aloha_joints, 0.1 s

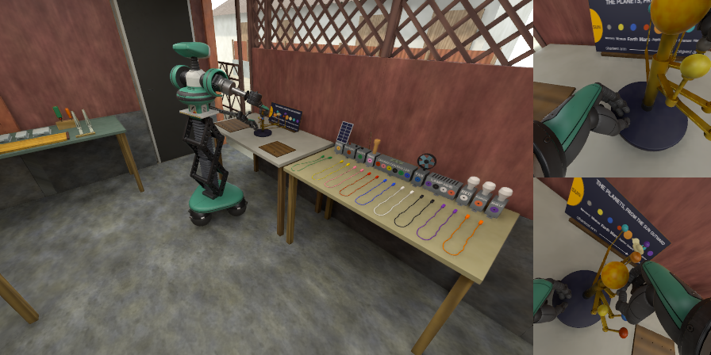R joints 41 67 -63 113 29 -65 74, 462 -290 974, 1 0 -100, 95 -31 1, 0, tips 17 39 104, 20 50 105, 7 45 63, -10 42 56, -22 42 51. L joints 28 -8 -66 58 -18 -46 106, 453 -199 841, 14 -52 -84, -97 -26 0, 7, tips 15 -36 124, 24 -57 125, 7 -59 126, -10 -41 66, -22 -39 60. Torso joints 410. Base. Camera -1255 -1617 1659, 68 51 -53, 60 -80 -1
[0.490, -0.141, -1.152, 1.021, -0.310, -0.799, 1.845, 0.07, 0.015, -0.036, 0.124, 0.024, -0.057, 0.125, 0.007, -0.059, 0.126, -0.010, -0.041, 0.066, -0.022, -0.039, 0.060, 0.709, 1.165, -1.094, 1.980, 0.514, -1.133, 1.286, 0.00, 0.017, 0.039, 0.104, 0.020, 0.050, 0.105, 0.007, 0.045, 0.063, -0.010, 0.042, 0.056, -0.022, 0.042, 0.051, 0.410, 0.000, 0.000, 0.000]

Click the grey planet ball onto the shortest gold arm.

[0.500, -0.134, -1.158, 1.027, -0.277, -0.817, 1.832, 0.11, 0.015, -0.036, 0.125, 0.024, -0.057, 0.126, 0.006, -0.066, 0.130, -0.010, -0.041, 0.066, -0.021, -0.039, 0.060, 0.716, 1.159, -1.094, 1.973, 0.535, -1.144, 1.268, 0.00, 0.018, 0.044, 0.104, 0.020, 0.048, 0.105, 0.007, 0.044, 0.065, -0.010, 0.042, 0.058, -0.021, 0.041, 0.053, 0.410, 0.000, 0.000, 0.000]
